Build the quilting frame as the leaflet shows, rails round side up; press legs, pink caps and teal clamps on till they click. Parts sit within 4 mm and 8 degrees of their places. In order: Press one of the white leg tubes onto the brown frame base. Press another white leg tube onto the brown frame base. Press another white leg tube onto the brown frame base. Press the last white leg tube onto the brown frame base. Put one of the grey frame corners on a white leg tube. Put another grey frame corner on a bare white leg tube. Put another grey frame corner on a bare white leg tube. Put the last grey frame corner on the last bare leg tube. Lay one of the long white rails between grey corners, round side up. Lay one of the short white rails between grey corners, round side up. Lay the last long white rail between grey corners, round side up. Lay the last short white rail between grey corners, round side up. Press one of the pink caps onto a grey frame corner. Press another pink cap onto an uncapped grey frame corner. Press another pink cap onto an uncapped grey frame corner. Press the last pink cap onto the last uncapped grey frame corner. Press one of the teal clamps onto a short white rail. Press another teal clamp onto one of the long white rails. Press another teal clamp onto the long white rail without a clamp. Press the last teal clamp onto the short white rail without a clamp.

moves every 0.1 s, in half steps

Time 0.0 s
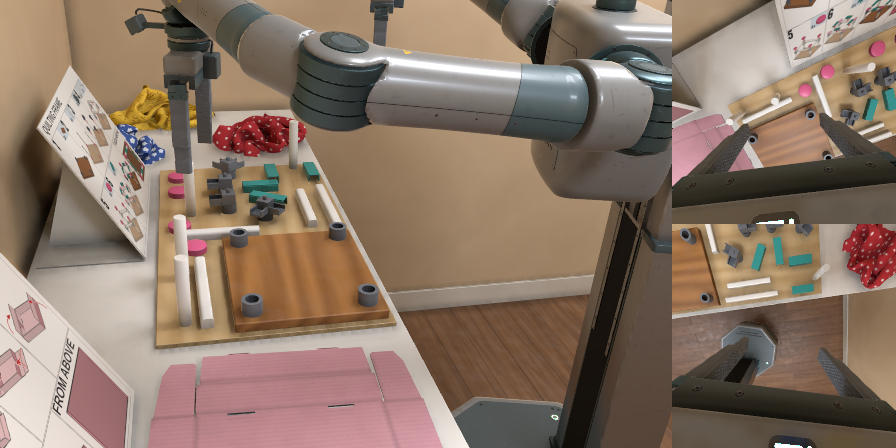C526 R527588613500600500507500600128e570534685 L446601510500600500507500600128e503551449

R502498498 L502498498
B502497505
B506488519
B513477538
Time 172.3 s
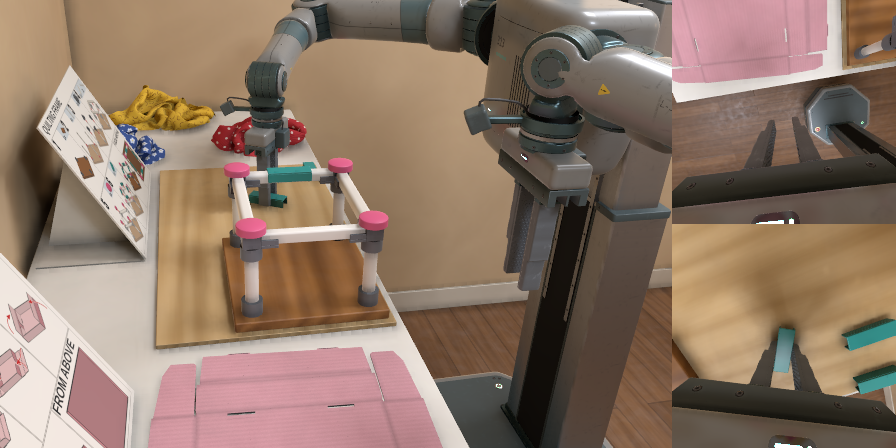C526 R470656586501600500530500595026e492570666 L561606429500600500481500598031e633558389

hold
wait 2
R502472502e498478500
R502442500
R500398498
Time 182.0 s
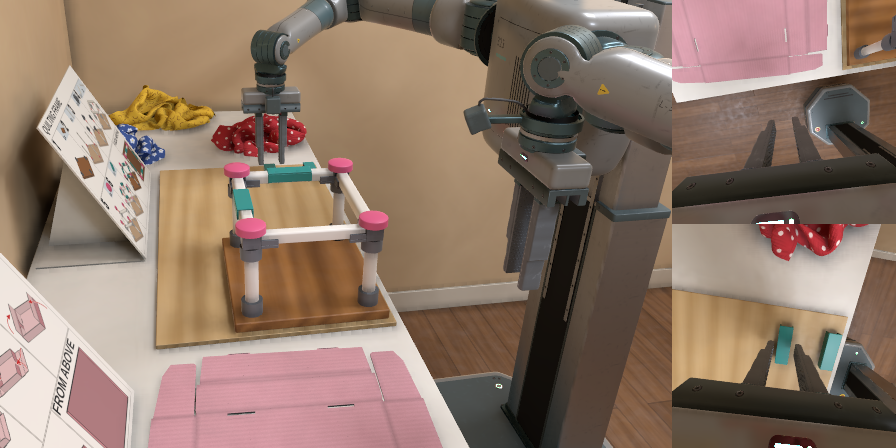C526 R468648624500600501598499521037e514562693 L560606429500600500481500598031e633558389

R502526496498502502500
R502538496
R502536498
R502528500
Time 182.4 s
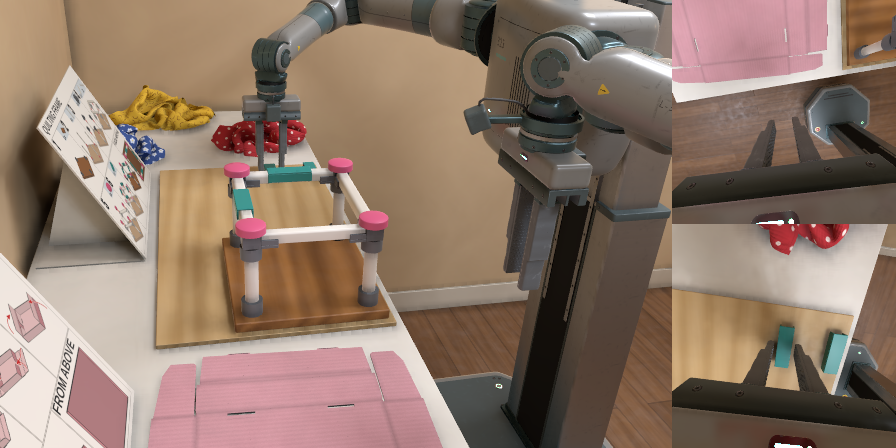C526 R468653623500600500598500520037e514564692 L560606429500600500481500598031e633558389

R502518500
hold
R502504500
hold
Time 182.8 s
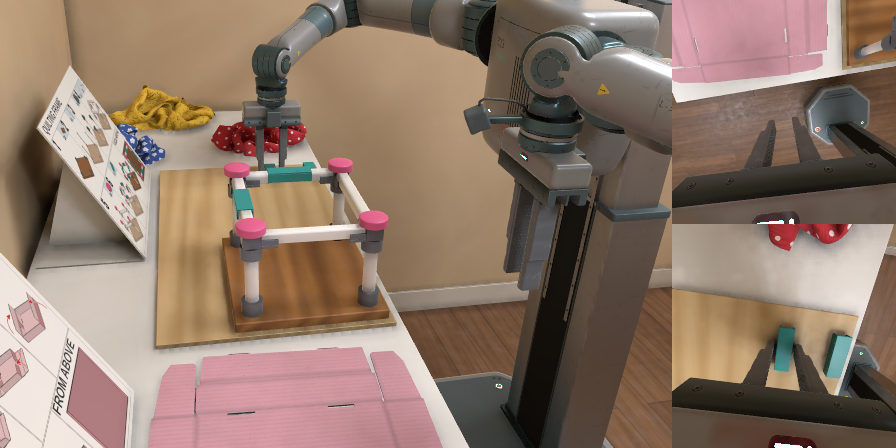C526 R468655623500600500598500520037e514565692 L560606429500600500481500598031e633558389

R502500500500500500463
hold
R502498502
hold
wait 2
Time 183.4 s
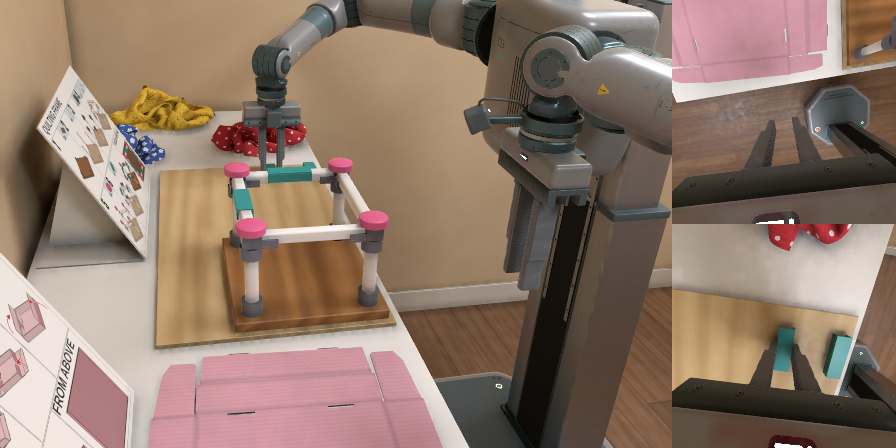C526 R468655623500600500598500520026e514565692 L560606429500600500481500598031e633558389

R502472500
R502442496
R508400483e500462500
R516372464e489450491 Le500490502
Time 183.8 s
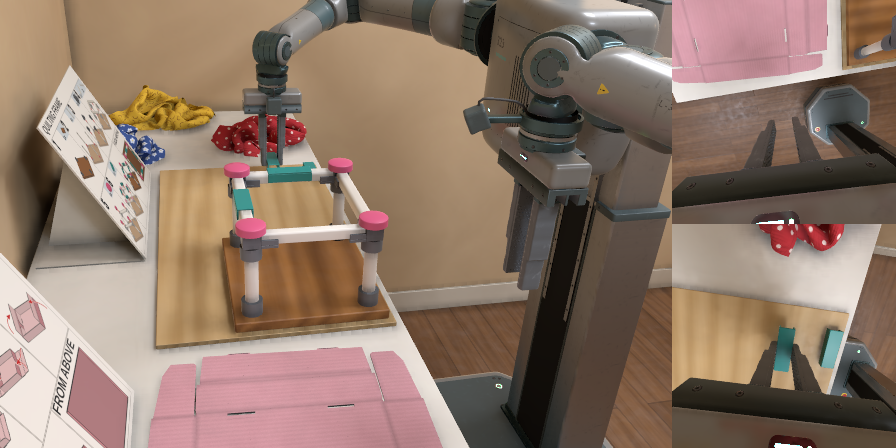C526 R469645622499600500598501520026e514563693 L560606430500600500481500598031e633558389

R527366437e474444477
R538378412e455446455
R549402389
R555422371
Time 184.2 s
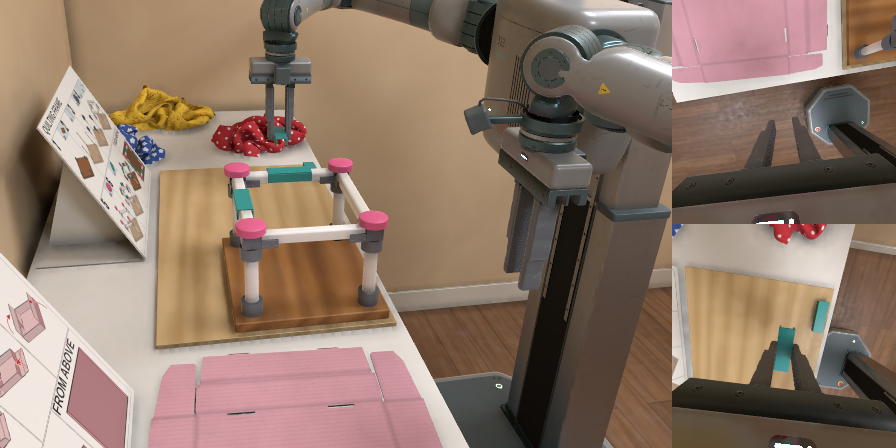C526 R475625607499600500598501520026e509554687 L561606429500600500481500598031e633557389

R558440362
R560450358e418460390
R560452356e421454378
R560454356
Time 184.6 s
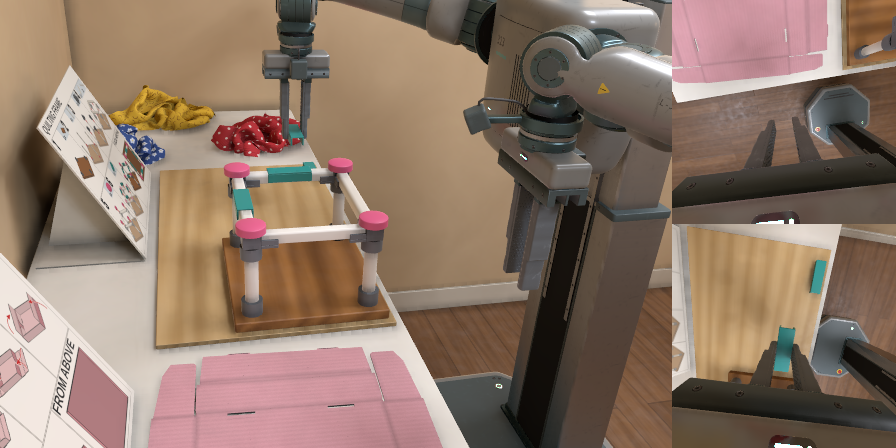C526 R485617582499600501598500520026e495547669 L560606429500600500481500598031e633557389

R560454356
R560454356
R560454358e452452350
R560454358
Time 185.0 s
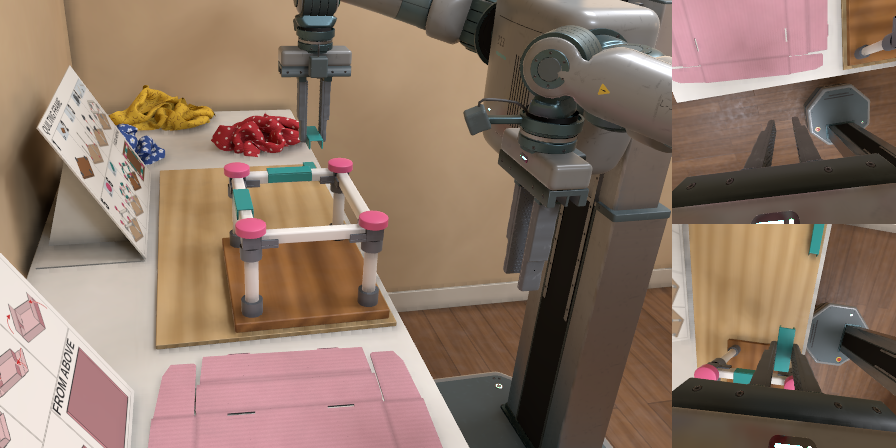C526 R494609558500600501598500520026e484539645 L560606429500600500481500598031e633557389

R560454358
R562454358
R560458356
R560468358e504468341
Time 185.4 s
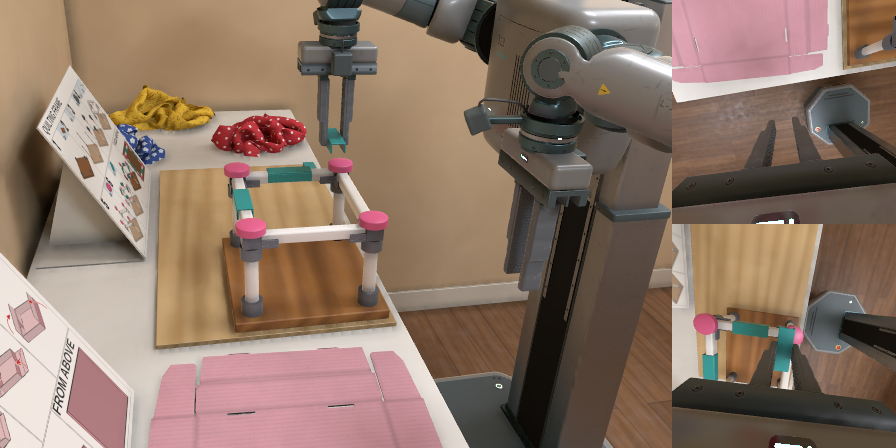C526 R503603536500600501598500520026e481531618 L561606429500600500481500598031e633557389

R557494368e508482352
R549522383
R535550417
R522562448
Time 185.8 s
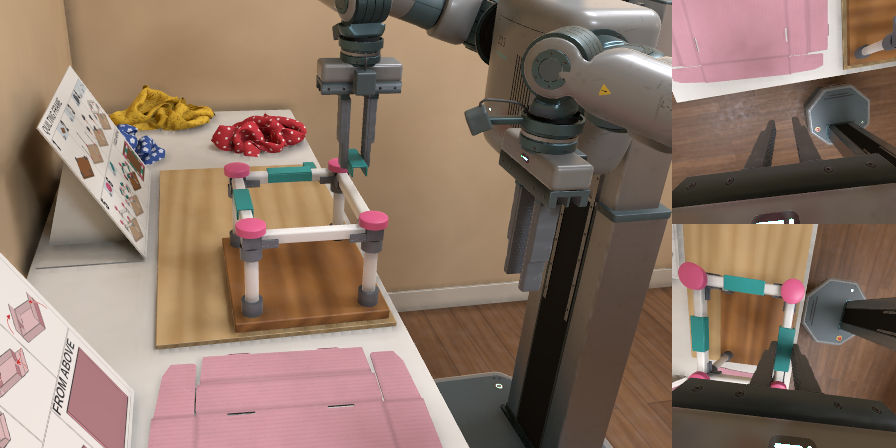C526 R512606514500600501598500520026e482530594 L561606429500600500481500598031e633557389

R510556479
R505542494
R502522500
hold
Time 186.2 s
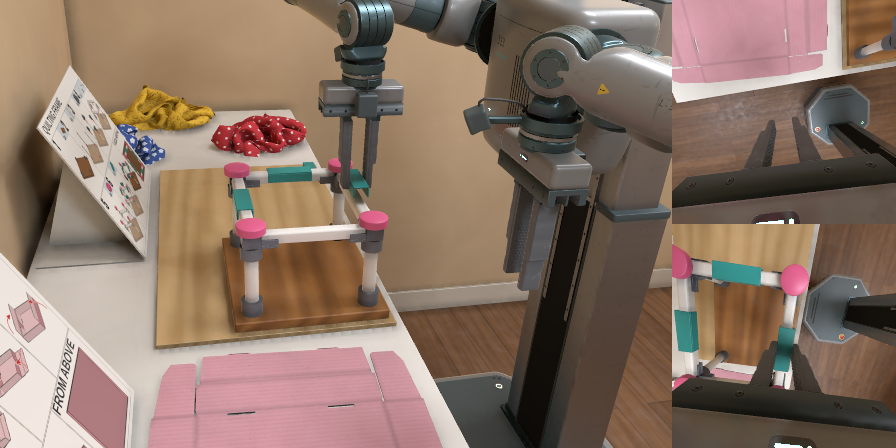C526 R513613512500600500598500520026e481535591 L560606429500600500481500598031e633557389

hold
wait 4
R502498504
hold
hold
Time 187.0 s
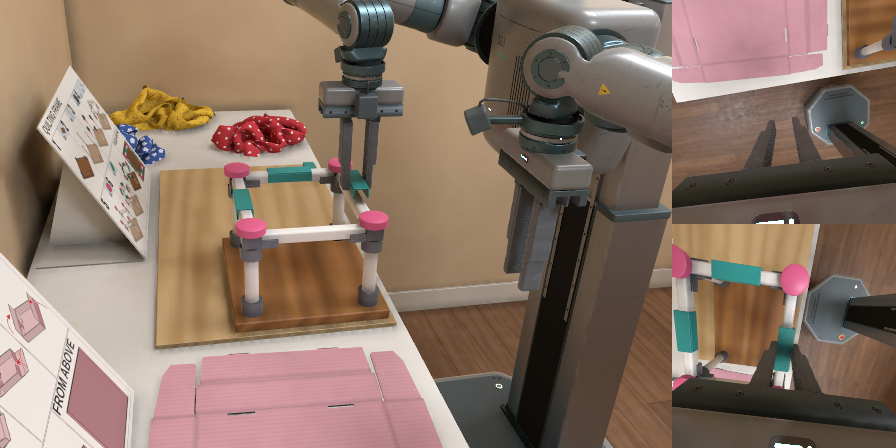C526 R513613512500600500598500520026e481535591 L561606429500600500481500598031e633557389

R502500504
R502504504
R502510504
R502512504
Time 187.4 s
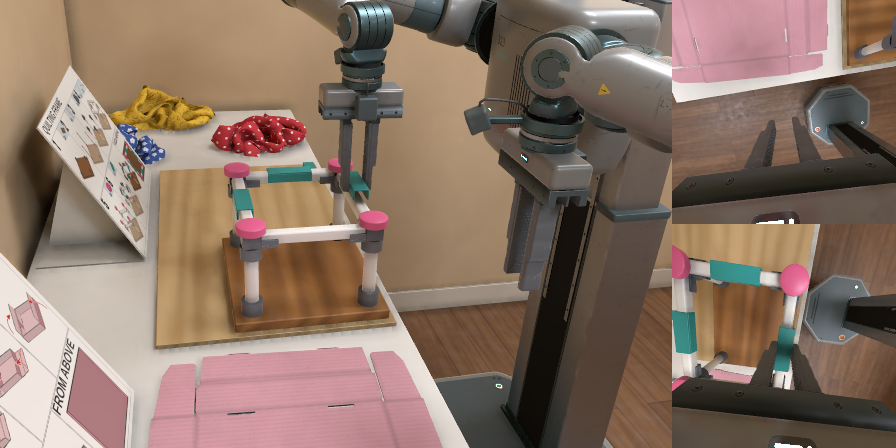C526 R513614513500600500598500520026e481536591 L561606429500600500481500598031e633557389

R502512504
R502512502
R502512502
R502514502
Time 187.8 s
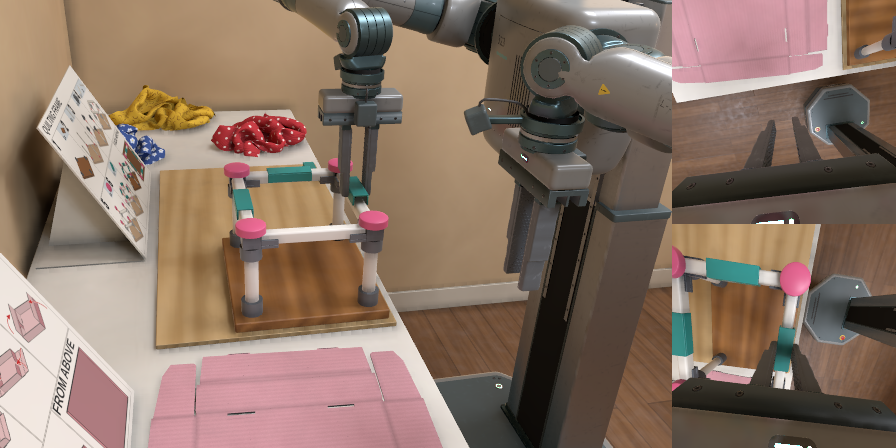C526 R513616513500600500598500520026e481537591 L561606429500600500481500598031e633557389

R502514502
R502514502
R502512502
R502512502
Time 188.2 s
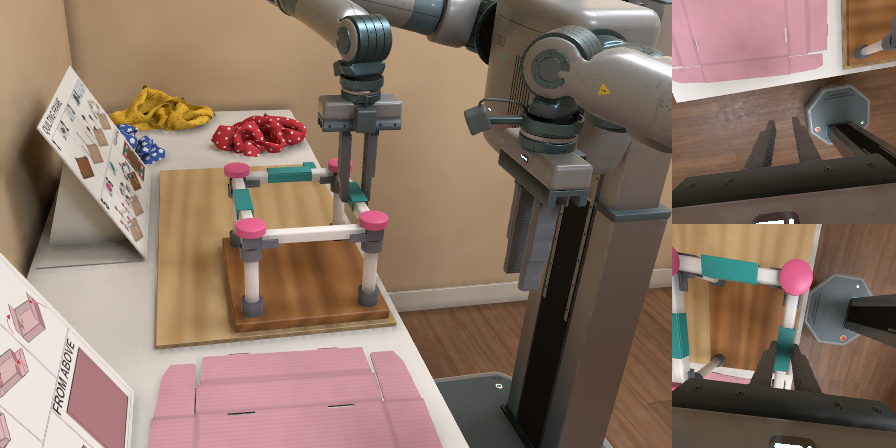C526 R513619513500600500598500520026e480539591 L561606429500600500481500598031e633557389

R502512502
R502516504
R502520504
R502522504
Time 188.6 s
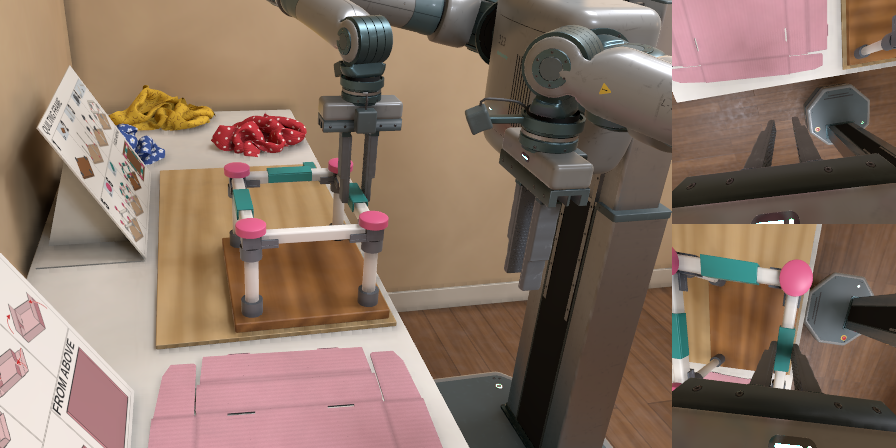C526 R513619513499600500598501520026e480539591 L561606429500600500481500598031e633557389

R500498502500500500500
R502496502
hold
R502498502
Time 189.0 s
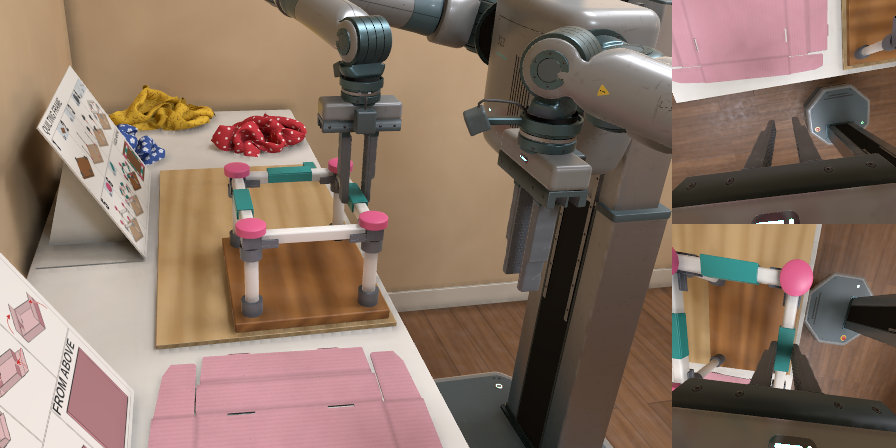C526 R512619512500600500598500521026e480539591 L560606429500600500481500598031e633557389

hold
hold
hold
R502502504
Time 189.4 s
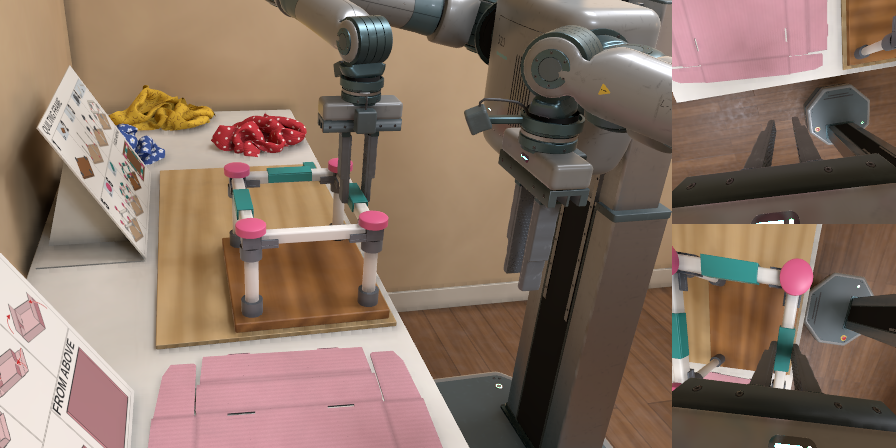C526 R513619512500600500598500520026e480539590 L561606429500600500481500598031e633557389

R502506504
R504512504
R502516504
R502520504
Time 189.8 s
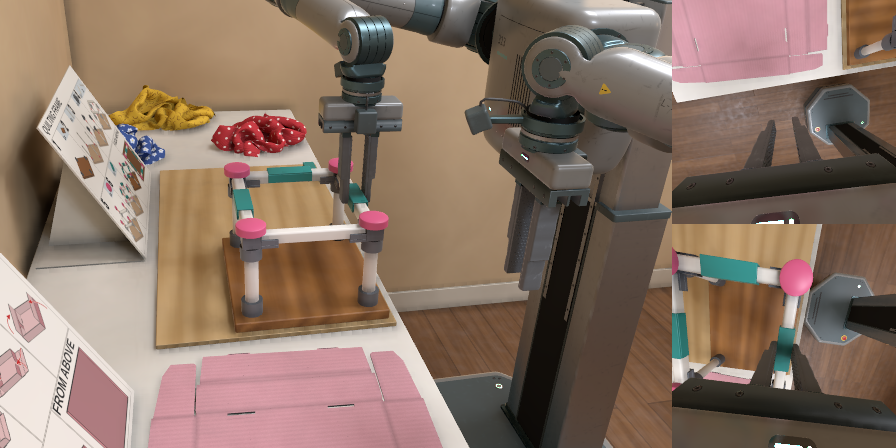C526 R513619513499600500598501520026e480540590 L561606429500600500481500598031e633557389

R502524504
R502528504
R500500502500500500500
hold
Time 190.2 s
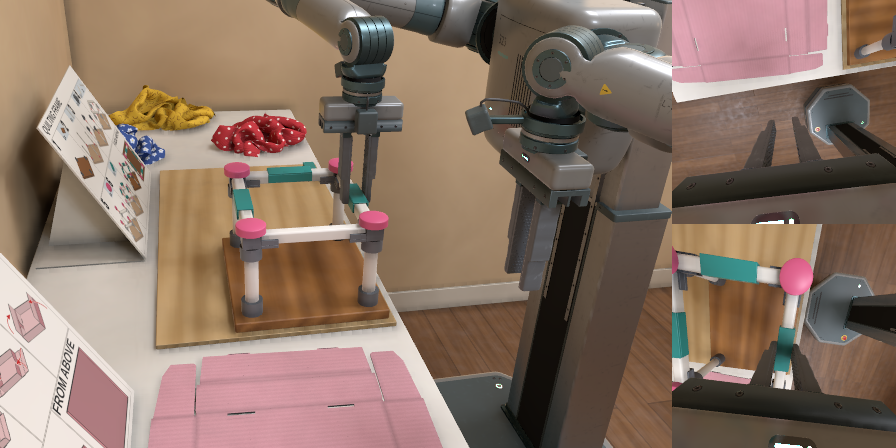C526 R513619512499600500598501521026e480540590 L561606429500600500481500598031e633557389

R500500504
hold
hold
hold
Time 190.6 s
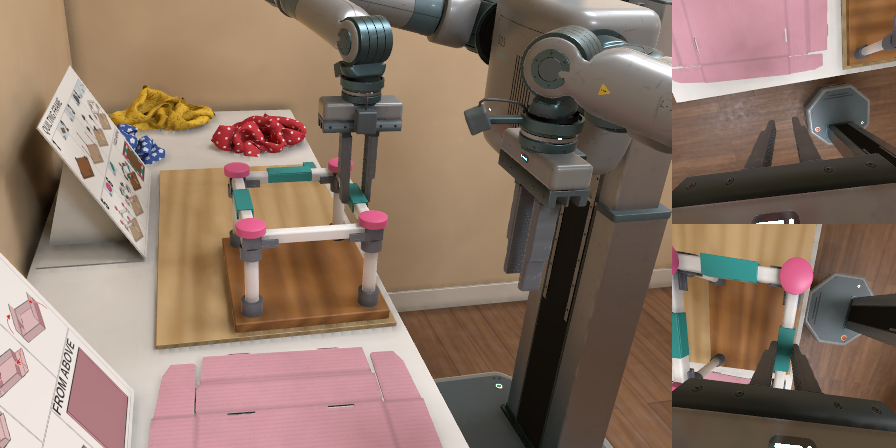C526 R513619512499600500598501520026e480540590 L561606429500600500481500598031e633557389

hold
R502500504500500500511
hold
hold
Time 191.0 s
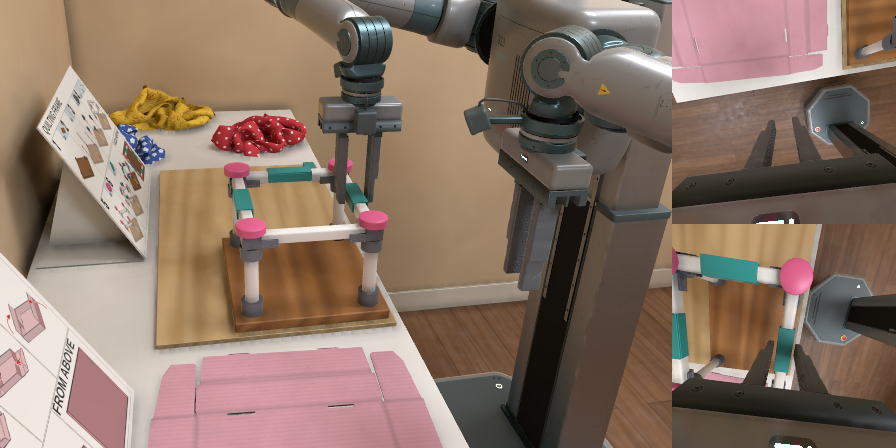C526 R512619513500600500598500520037e480540590 L560606429500600500481500598031e633557389

hold
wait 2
R502474504
R501446510
R496412532
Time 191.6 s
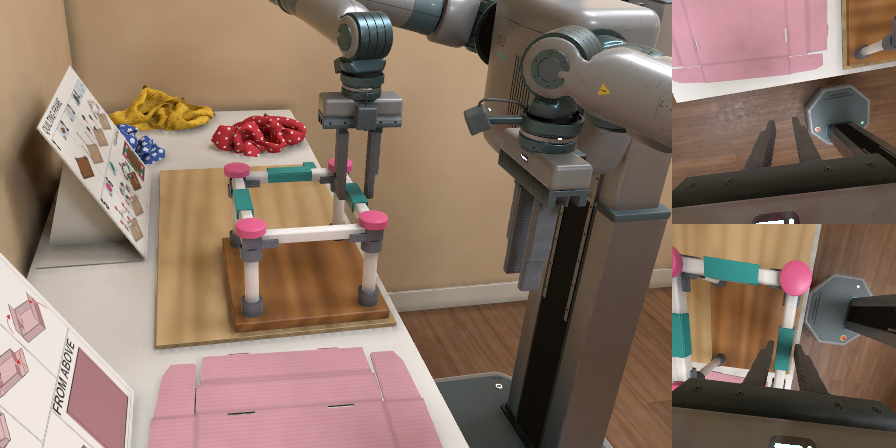C526 R512616513499600500598501520037e480538591 L560606429500600500481500598031e633557389

R491400561
R485424601
R479462631
R475504648502500498500e496510646
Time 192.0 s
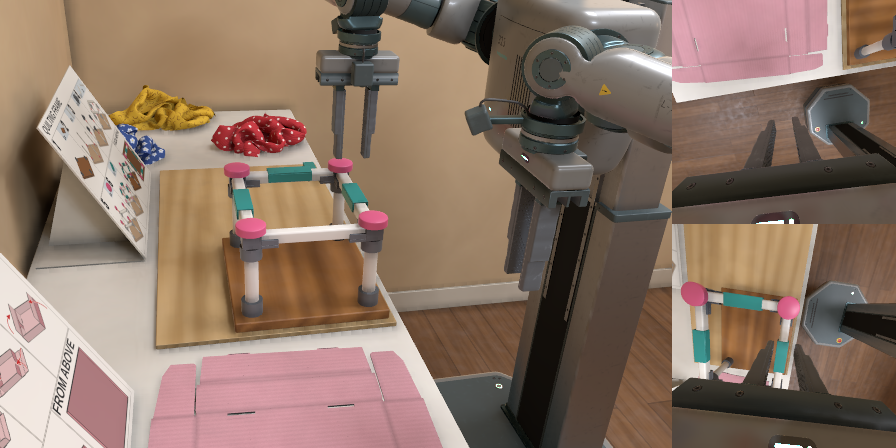C526 R510603526499600499598501520037e481531607 L561606429500600500481500598031e633557389

R475528650e499526651
R475542650e507536652
R477546648e517542655
R477546650e529546658
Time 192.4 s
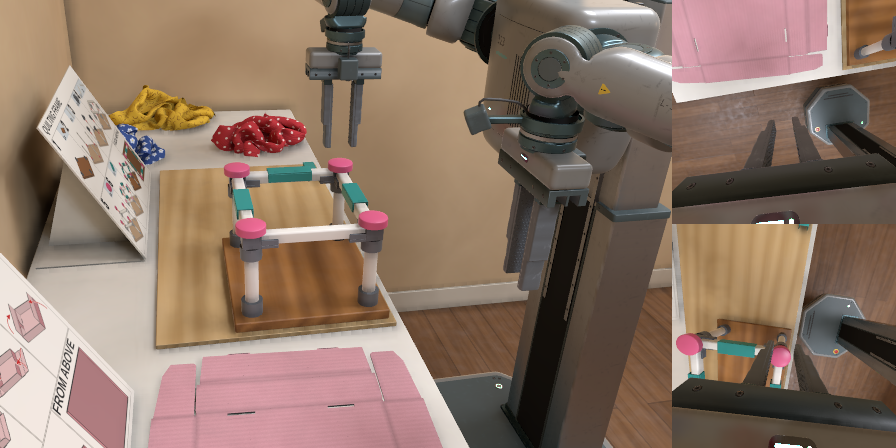C526 R505609551500600500598500521037e482535633 L560606429500600500481500598031e633557389

R477546650e541548659
R477546650e553552657
R477546648e565550654
R475546648e579550654
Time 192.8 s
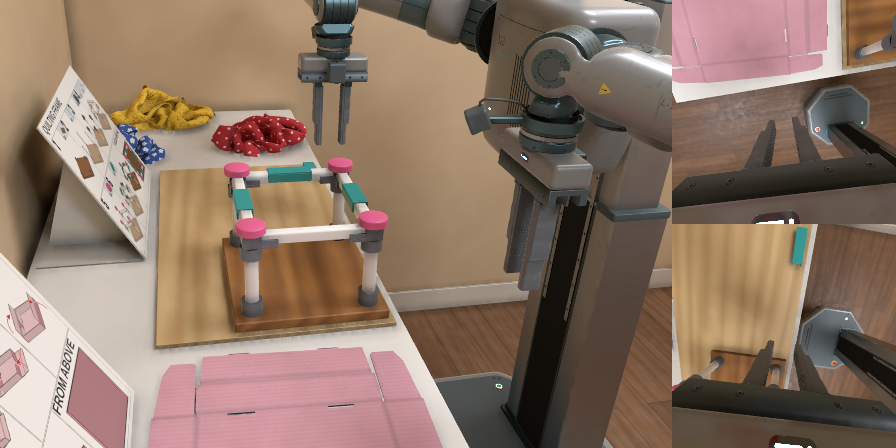C526 R502616573500600500598500521037e490544661 L561606429500600500481500598031e633557389

R475546648e592546647
R477546650e605546643
R477546648e612546631
R476552646e617544620
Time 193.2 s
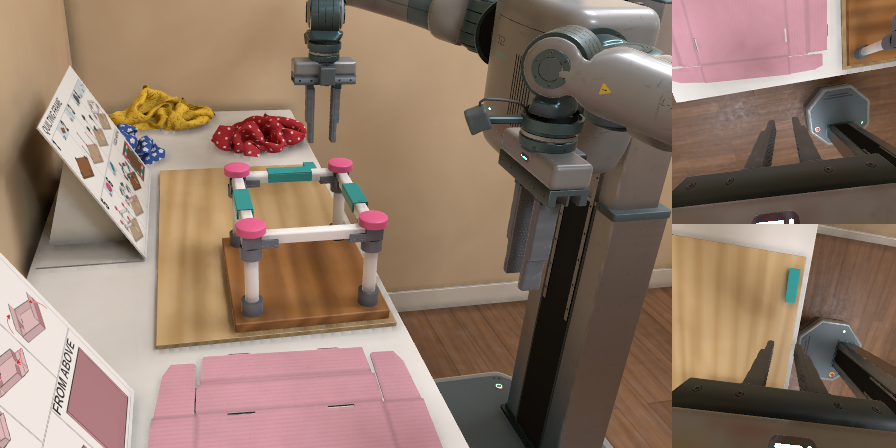C526 R497625601500600500598500521037e507552686 L561606429500600500481500598031e633557389

R476560640
R480572625
R484578605502500500500
R490580575
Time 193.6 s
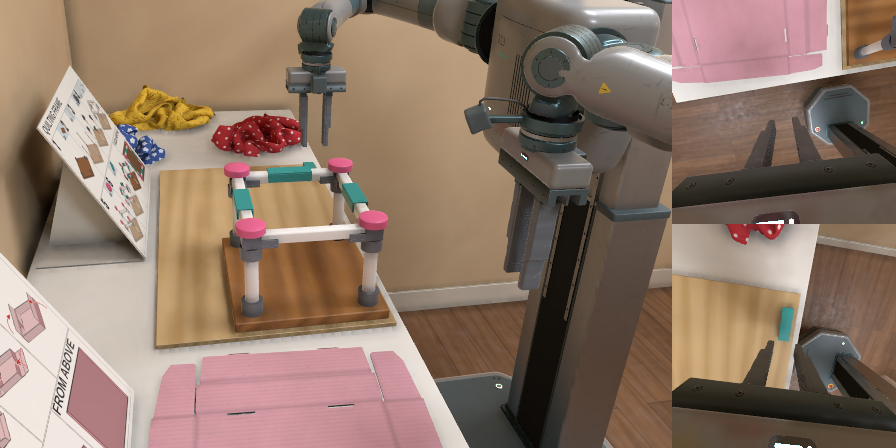C526 R493636623500600500598500521037e525559701 L561606430500600500481500598031e633557389

R495576548
R497558524
R499540510
R500520504
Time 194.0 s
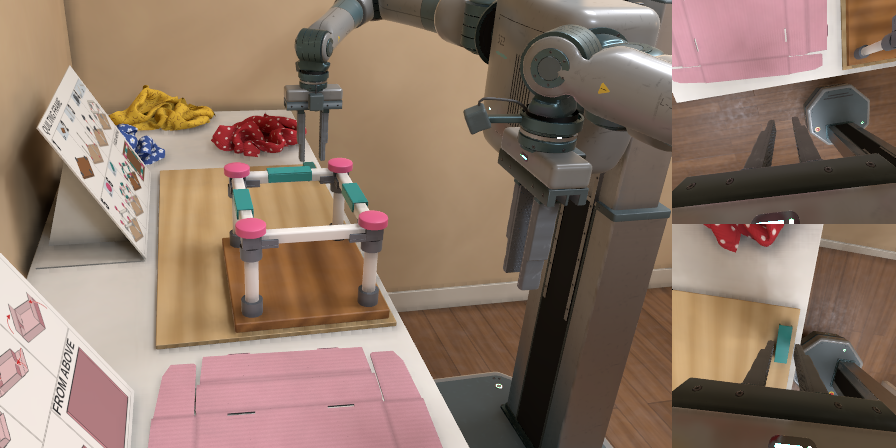C526 R492647629501600500598499521037e529563703 L560606429500600500481500598031e633557389

hold
hold
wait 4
R502498498
hold
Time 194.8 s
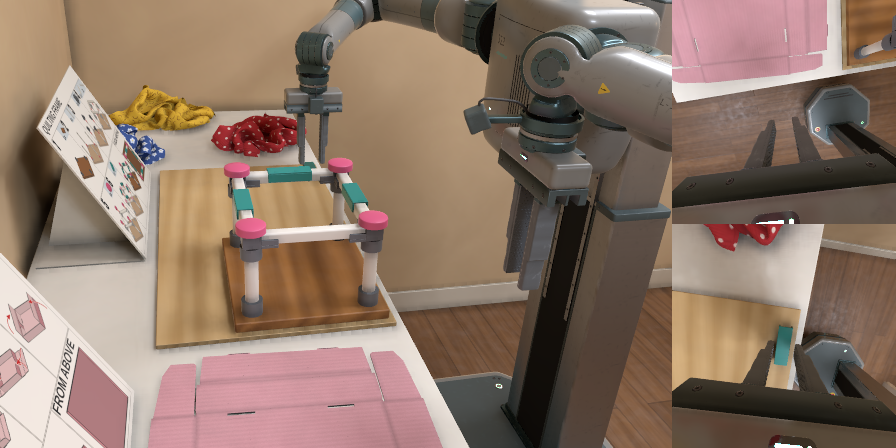C526 R492648629500600501598500521037e529563703 L560606429500600500481500598031e633557389

hold
hold
R500512498
R500524496498498500500
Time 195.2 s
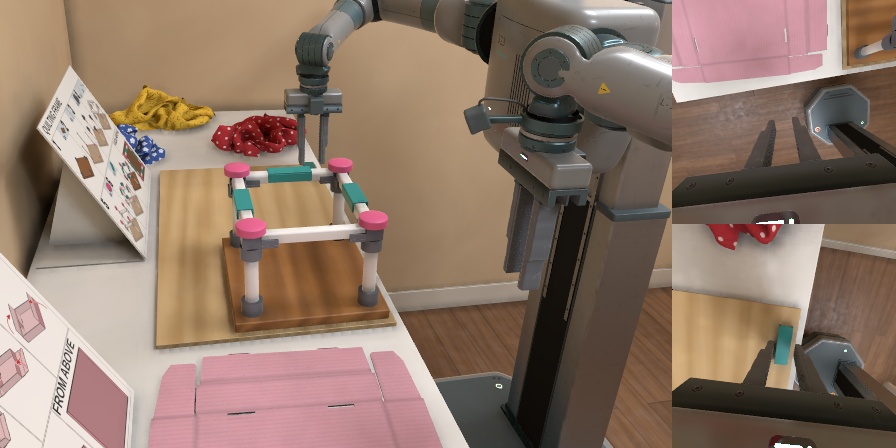C526 R492649629500600500598500521037e529563703 L561606429500600500481500598031e633557389

R500534496
R502534498
R502526500
R502518502
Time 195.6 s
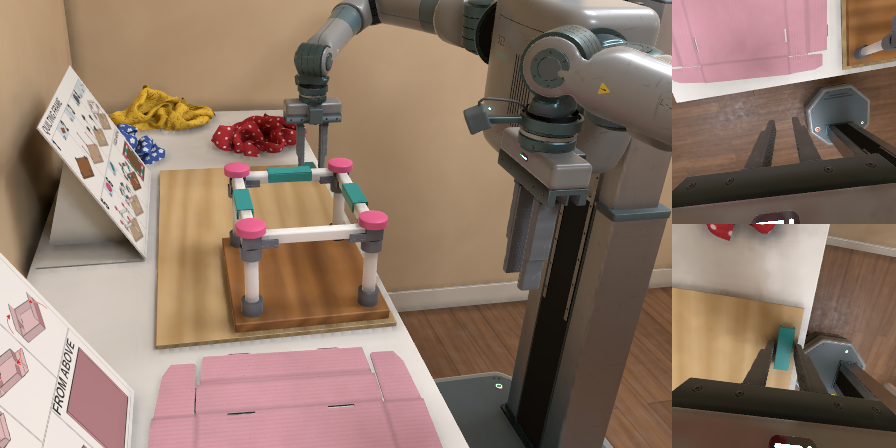C526 R492655628501600500598500521037e528565702 L560606429500600500481500598031e633557389

hold
hold
hold
R502498500500500502463
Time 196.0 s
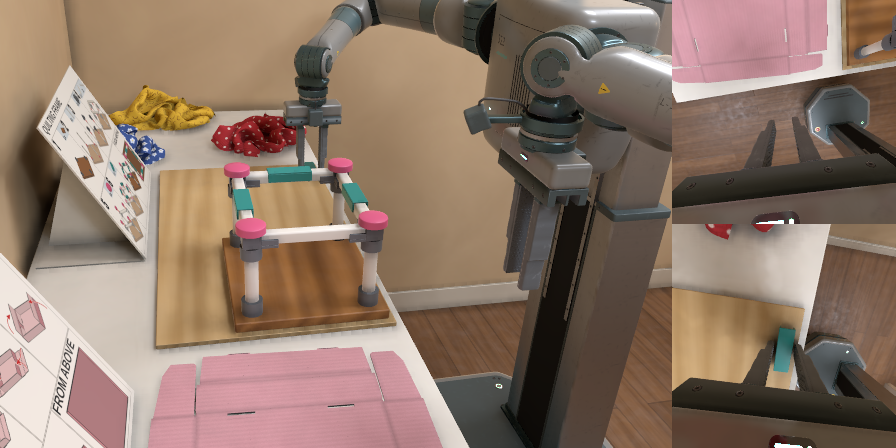C526 R492656628500600500598500521034e528566702 L560606429500600500481500598031e633557389

hold
R502498500
hold
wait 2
R502472500e500488500
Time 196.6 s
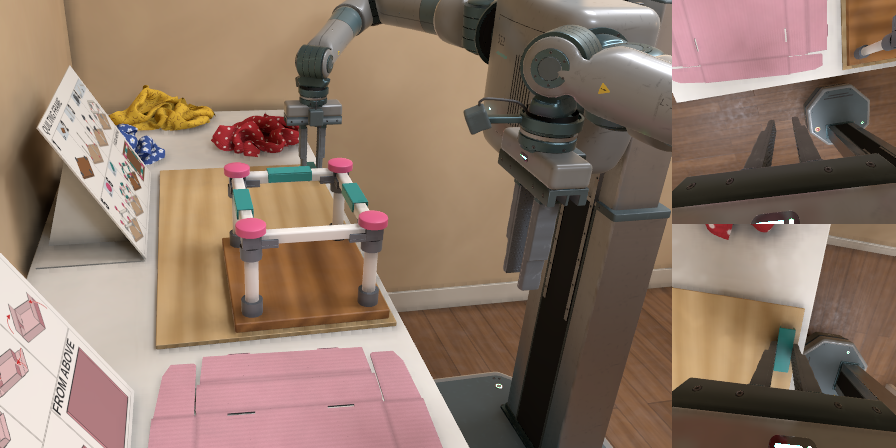C526 R492655628500600500598500521026e528566702 L560606429500600500481500598031e633557389

R502442500e504478502
R500398500e509466509
R502368500e513462508
R503350494500498498500e504454500
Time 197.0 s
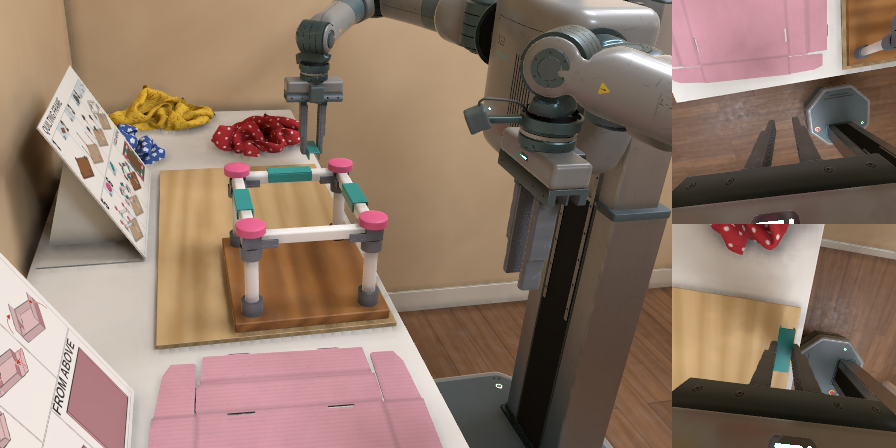C526 R492639628499600499598501521026e530561704 L560606429500600500481500598031e633557389

R504346484500496498500
R503354456500488498500
R504368428502478498500
R506400394502466498500
